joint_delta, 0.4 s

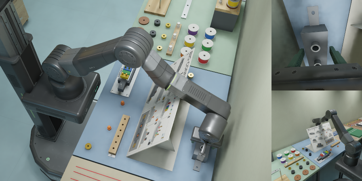R joints 9 59 50 12 73 79, 710 -116 48, 1 21 -98, -100 2 0, 72. Torso joints 378. Base. Camera 604 -683 1188, -17 53 -83, 95 30 0

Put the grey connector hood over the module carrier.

R500502499500500500460 B500500500
